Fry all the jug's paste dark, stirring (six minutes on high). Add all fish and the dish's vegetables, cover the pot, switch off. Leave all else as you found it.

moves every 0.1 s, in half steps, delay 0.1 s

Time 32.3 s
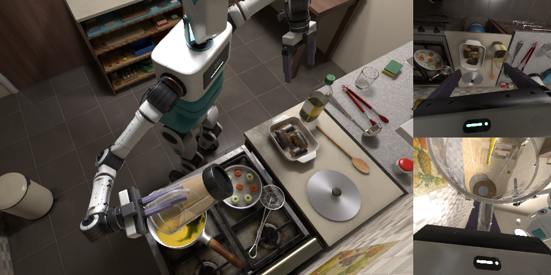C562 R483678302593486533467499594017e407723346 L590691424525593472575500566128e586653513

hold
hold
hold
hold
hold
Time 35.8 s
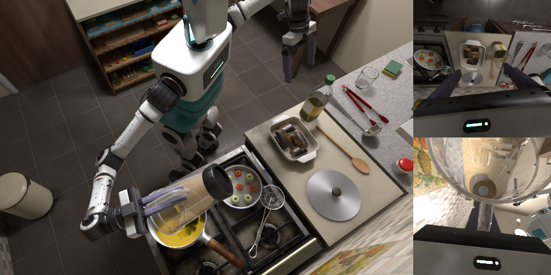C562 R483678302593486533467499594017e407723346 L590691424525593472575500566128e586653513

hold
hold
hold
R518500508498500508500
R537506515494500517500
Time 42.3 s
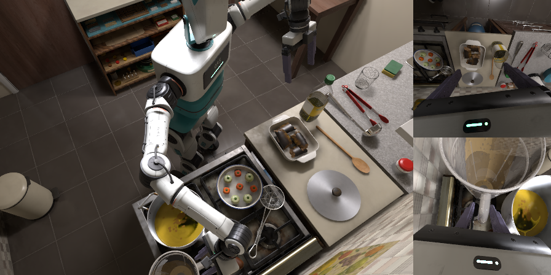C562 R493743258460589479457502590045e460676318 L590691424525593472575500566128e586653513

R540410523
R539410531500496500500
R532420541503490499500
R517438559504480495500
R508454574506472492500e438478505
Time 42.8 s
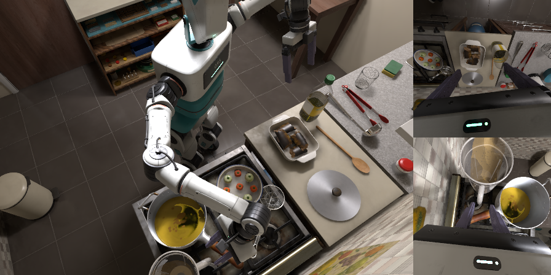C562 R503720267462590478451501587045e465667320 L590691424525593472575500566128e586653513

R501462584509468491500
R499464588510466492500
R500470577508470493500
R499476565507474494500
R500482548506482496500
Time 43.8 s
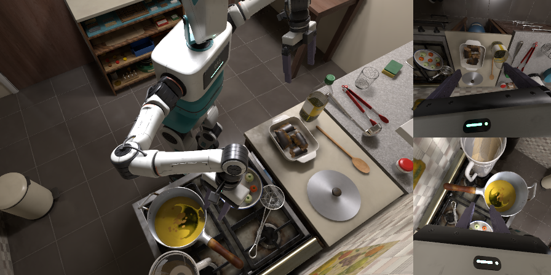C562 R503708295481595475423502563045e445666322 L590691424525593472575500566128e586653513

hold
hold
hold
R498502499
hold
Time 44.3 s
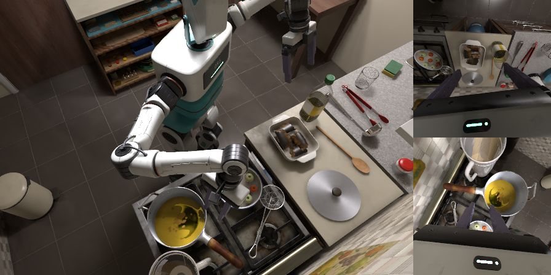C562 R503708295481595475423501564045e445666322 L590691424525593472575500566128e586653513

hold
hold
B500500502
B500500508
B500500517
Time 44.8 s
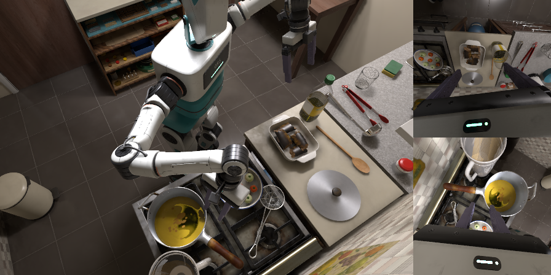C562 R504708295481595475423501563045e445666322 L590691425525593472575500566128e586653513

B500500526
R504500500 L501500503 B500500535
B500500543
R502500501500498500500 B500500551
B500500557
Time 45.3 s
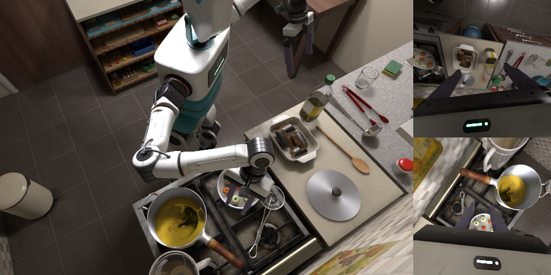C562 R524708299485595473415501553045e460666319 L593691440528593475566500575128e578653525

R502498501 B500500563
B500500569
L500500503 B500500573
B500500576
B500500579
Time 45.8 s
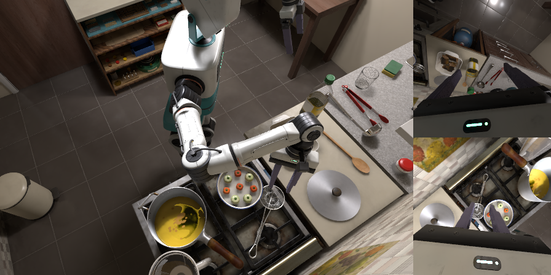C562 R558708314491595470405501531045e494666319 L593691466533593482547500588128e557653548

B500500580
B500500581
B500500580
B500500578
B500500575
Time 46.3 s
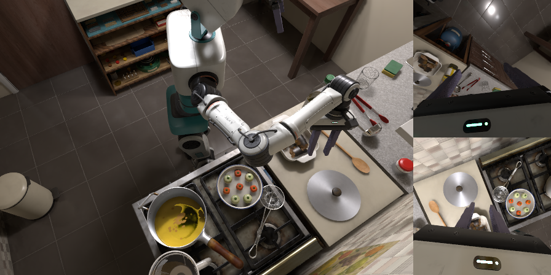C562 R600708349502595469400501498045e534665330 L582691504537593494515500599128e525653568

B500500572
B500500568
B500500562
B500500555
L502500498 B500500548
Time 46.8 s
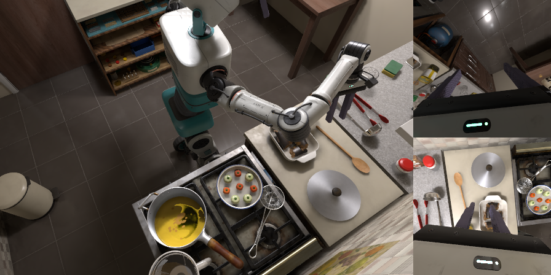C562 R622708384510595470404501472045e565665349 L565691529537593504489500599128e492653576

R500500498 B500500541
B500500533
B500500524
R500500498 B500500515
R498502496 L502500498 B500500507
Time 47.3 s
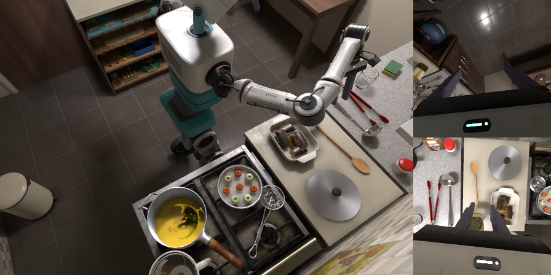C562 R630708402513595472408501461045e579666363 L555691539537593509477500597128e474653577

B506500501
B517500499
B531500500
B543500500
B552500500
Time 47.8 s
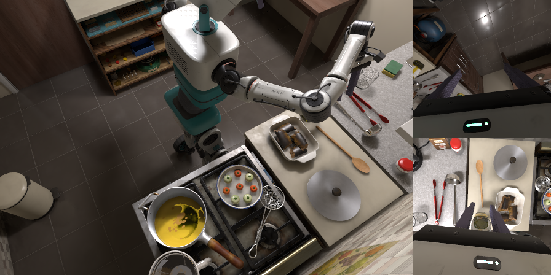C562 R638708408514595472409502459045e585666367 L562691545537593509475500597128e479653580

B558500500
R502500500 B561500500
B562500500
B559500500
B553500500
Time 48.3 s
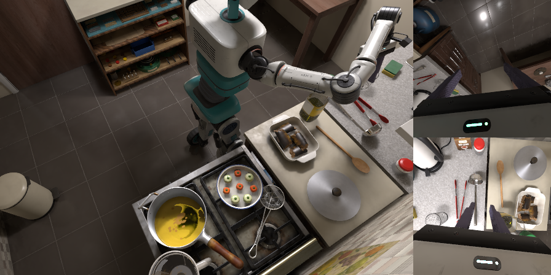C562 R666708426514595472409501459045e612666384 L590691562536593509476500597128e506653597

B545500500
B534500500
B522500500
B509500500
B501500498
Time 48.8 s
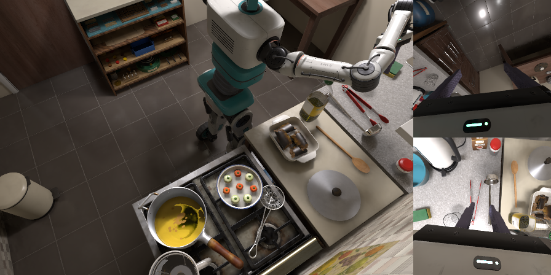C562 R683708436513595472409501460045e631666396 L607691573536593509476500597128e525653609

B499500493
B500500486
B500500480
B500500475
R498500498500502500500 B501500470
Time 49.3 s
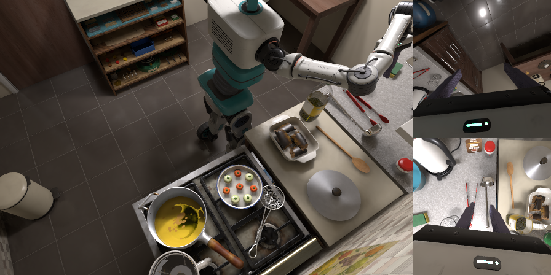C562 R680708429512595471407501464045e628666392 L610691569537593507480500598128e530653609

L500500498 B501500464
B500500459
R500500498 B500500454
B500500449
B500500444
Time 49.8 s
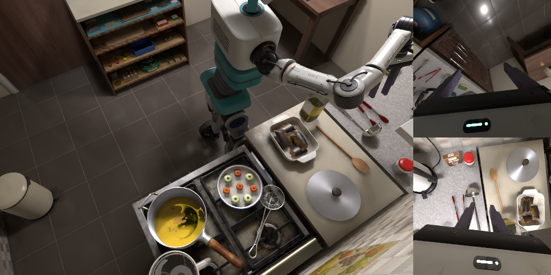C562 R669708406508595470402501480045e614666379 L622691555537593502496500600128e548653608

L502500499 B500500440
B500500436
R499500498 B500500433
B500500429
B500500426
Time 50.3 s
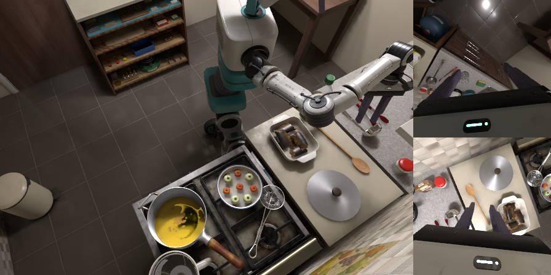C562 R646708375500595469400501504045e586666362 L637691531537593493520500598128e576653600

B500500424
B500500422
B500500419
B500500417
B500500417
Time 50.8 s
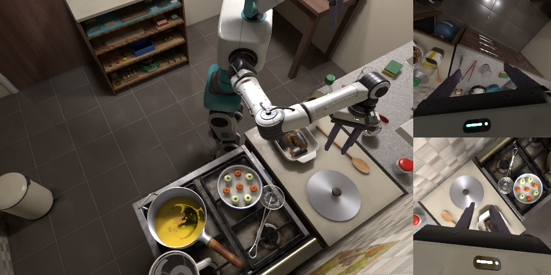C562 R607708345491595470406501533045e548666351 L645691497533593482548500588128e608653581

B500500416
B500500416
B500500416
B500500416
B500500417
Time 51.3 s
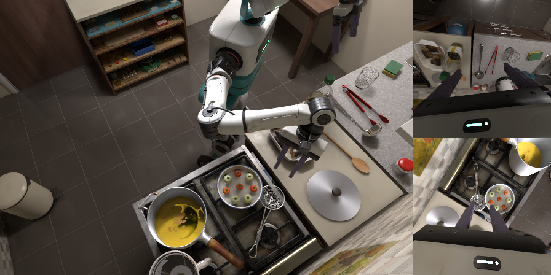C562 R559708328482595475421501562045e504666353 L643691459525593473574500568128e634653552

B500500418
B500500420
B500500422
B500500425
B500500428
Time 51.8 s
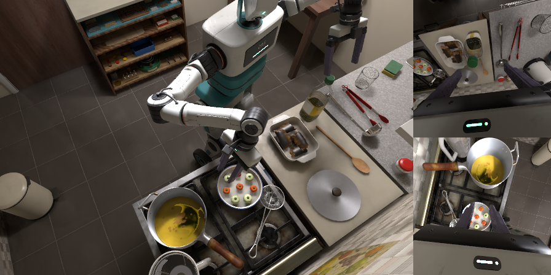C562 R514708326476595481441501581045e464666367 L631691429517593467589500545128e650653516

B500500431
B500500434
B500500438
B500500442
B500500446
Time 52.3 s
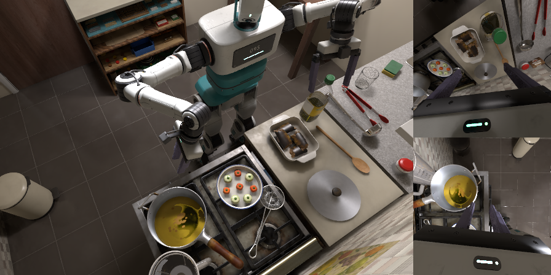C562 R470708337471595488467501594045e436666388 L611691403507593463598500518128e654653484

B500500451
R502500500 B500500456
B500500461
B500500467
B500500472
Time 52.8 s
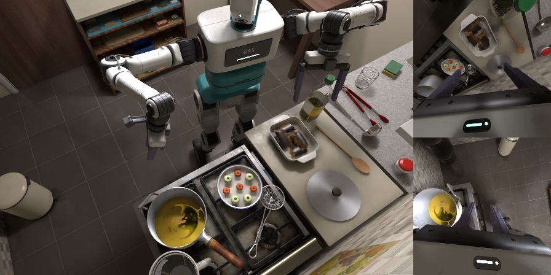C562 R445708350470595494483501599045e420666407 L596691390500593463600500500128e651653461

L502500501 B500500478
B500500483
R504500499 B500500489
B500500495
hold
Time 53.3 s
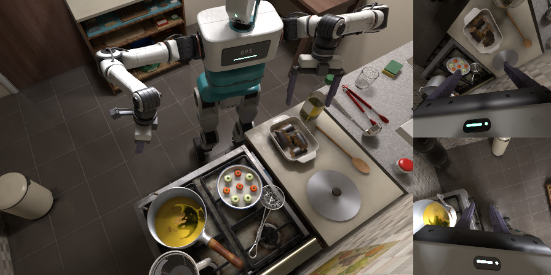C562 R437708355469595496490501600045e414666416 L590691386498593463600500494128e649653452

hold
E504500
E524500
E554500
E584500
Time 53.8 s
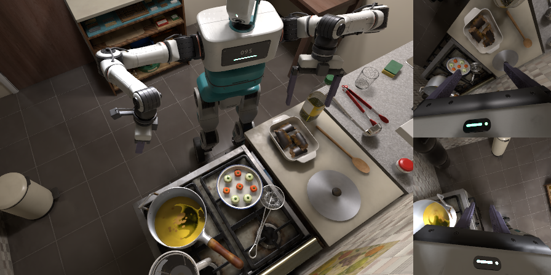C562 R437708355469595496490501600045e414666416 L590691386498593463600500494128e649653452

E599500
E594500
E568500
hold
hold
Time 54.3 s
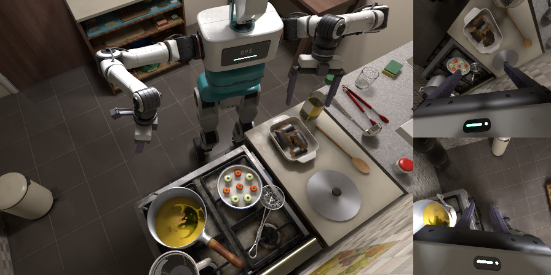C562 R437708355469595496490501600045e414666416 L590691386498593463600500494128e649653452

hold
hold
hold
hold
L504504501502500500460
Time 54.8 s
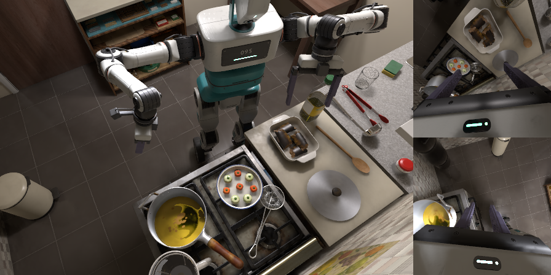C562 R437708355469595496490501600045e414666416 L590691386498593463600500494128e649653452

L520520502506494501460
L538542503512488502460
L556562506518482503460
L570574507522476504460
L574578508524474504460
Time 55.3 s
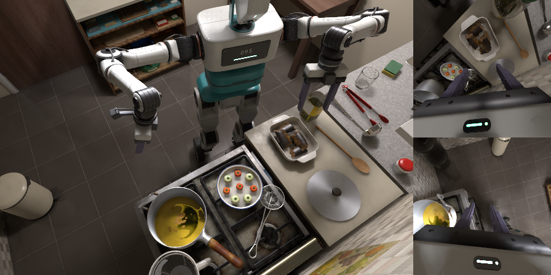C562 R437708355469595496490501600045e414666416 L599701387499596473600502504073e653658453

L574580508524474504477e522534514
L572580507521474506500
L572578507521474506500
L572576507521472506500
L571576509521472506500
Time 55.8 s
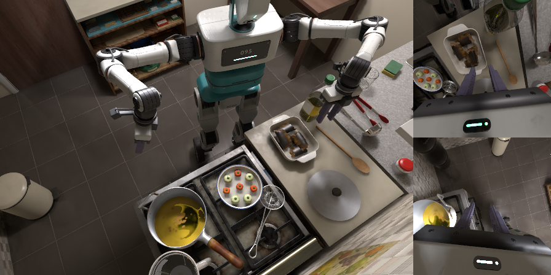C562 R437708355469595496490501600045e414666416 L619723389497600494595504530040e659668456

L571578511519472506500
L569576511517472505500
L561566510515476505500
L553554508514480503500e502514498
L539540507510484500500
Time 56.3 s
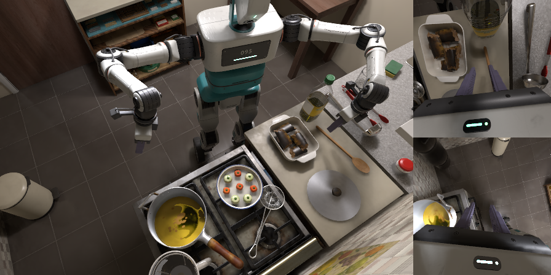C562 R437708355469595496490501600045e414666416 L638743392491599510584503553040e662678458

L524526504506490499500
L512514502504496501500
hold
hold
hold
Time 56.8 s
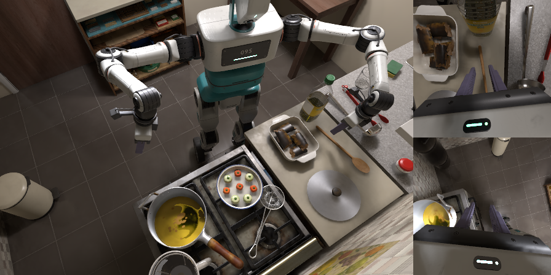C562 R437708355469595496490501600045e414666416 L643748393489598514581500559040e662680457

hold
hold
L500498498
hold
hold
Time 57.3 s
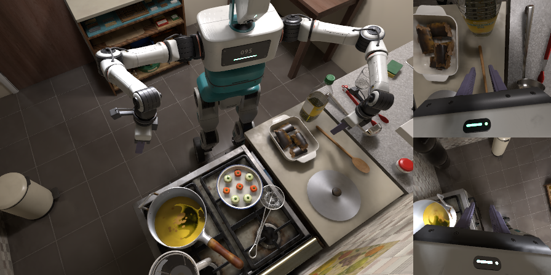C562 R437708355469595496490501600045e414666416 L643748393489598514581500559040e662680457

hold
L498516502
L495534505
L495550507
L497556507
